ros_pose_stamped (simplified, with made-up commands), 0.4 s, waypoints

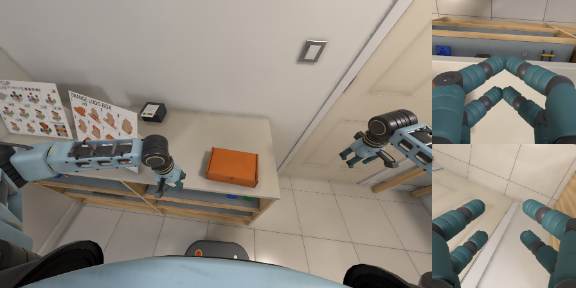R 474 -532 953, 8 -30 -95, -25 92 -31, 35, tips 19 -26 131, 19 26 131, -19 26 131, -19 -26 131. L 341 181 912, 0 0 -100, 0 100 0, 0, tips 18 7 130, 19 -6 130, -19 -8 130, -19 5 130. Base. Head 4 52. Camera 128 2 1447, 62 4 -79, 7 -100 0
right_pose: {position: {x: 0.4739, y: -0.5318, z: 0.9532}, orientation: {x: -0.130, y: 0.979, z: -0.154, w: 0.022}}
right_gripper: {position: 0.0355}
right_thumb: {thumb_x: 0.0188, thumb_y: -0.0260, thumb_z: 0.1312}
right_index: {index_x: 0.0186, index_y: 0.0257, index_z: 0.1308}
right_middle: {middle_x: -0.0186, middle_y: 0.0257, middle_z: 0.1307}
right_ring: {ring_x: -0.0186, ring_y: -0.0258, ring_z: 0.1309}
left_pose: {position: {x: 0.3409, y: 0.1809, z: 0.9119}, orientation: {x: 0.001, y: 1.000, z: 0.002, w: 0.001}}
left_gripper: {position: 0.0000}
left_thumb: {thumb_x: 0.0184, thumb_y: 0.0072, thumb_z: 0.1303}
left_index: {index_x: 0.0186, index_y: -0.0060, index_z: 0.1303}
left_middle: {middle_x: -0.0186, middle_y: -0.0080, middle_z: 0.1301}
left_ring: {ring_x: -0.0186, ring_y: 0.0050, ring_z: 0.1304}
base: {forward: 0.0000, left: 0.0000, turn_left: 0.000}
head: {pan: 0.069, tilt: 0.902}

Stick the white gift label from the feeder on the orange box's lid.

right_pose: {position: {x: 0.4739, y: -0.5325, z: 0.9535}, orientation: {x: -0.130, y: 0.979, z: -0.155, w: 0.022}}
right_gripper: {position: 0.0363}
right_thumb: {thumb_x: 0.0187, thumb_y: -0.0265, thumb_z: 0.1312}
right_index: {index_x: 0.0186, index_y: 0.0258, index_z: 0.1308}
right_middle: {middle_x: -0.0186, middle_y: 0.0258, middle_z: 0.1306}
right_ring: {ring_x: -0.0186, ring_y: -0.0259, ring_z: 0.1308}
left_pose: {position: {x: 0.3409, y: 0.1812, z: 0.9118}, orientation: {x: 0.003, y: 1.000, z: -0.006, w: 0.003}}
left_thumb: {thumb_x: 0.0184, thumb_y: 0.0051, thumb_z: 0.1296}
left_index: {index_x: 0.0186, index_y: -0.0026, index_z: 0.1288}
left_middle: {middle_x: -0.0186, middle_y: -0.0045, middle_z: 0.1286}
left_ring: {ring_x: -0.0186, ring_y: 0.0014, ring_z: 0.1288}
base: {forward: 0.0116, left: 0.0173, turn_left: 0.204}
